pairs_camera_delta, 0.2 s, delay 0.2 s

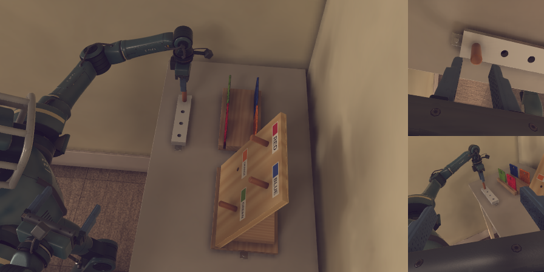R -292 145 1063, 33 -64 69, 93 32 -16, 110. L -70 -185 1710, -2 62 79, -9 78 -62, 36. Base. Camera 1342, 2 -62 -79

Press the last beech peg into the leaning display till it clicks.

R: position x=+0 y=+0 z=+0 | L: position x=+1 y=+16 z=+19 rotation rx=+0.1 ry=-0.1 rz=-0.2 | base forward=+0 left=+0 turn_left=+0.0
